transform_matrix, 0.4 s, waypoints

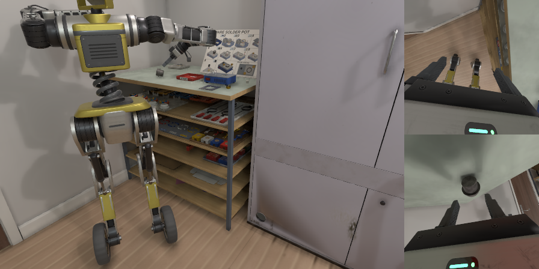R 470 -349 929, 26 72 -65, -94 34 0, 59. L 403 -2 1003, 0 0 -100, 0 -100 0, 110. Base. Camera -1120 -3 1156, 86 -31 -41, -35 -93 -3
right matrix: -0.220 -0.940 0.259 0.470 -0.610 0.340 0.716 -0.349 -0.761 0.000 -0.649 0.929; gripper: 0.059
left matrix: 1.000 0.000 0.000 0.403 0.000 -1.000 0.000 -0.002 0.000 0.000 -1.000 1.003; gripper: 0.110
base: 0.000 0.000 0.000

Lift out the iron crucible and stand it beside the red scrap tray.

right matrix: -0.313 -0.940 0.135 0.477 -0.860 0.341 0.379 -0.327 -0.403 0.002 -0.915 0.945
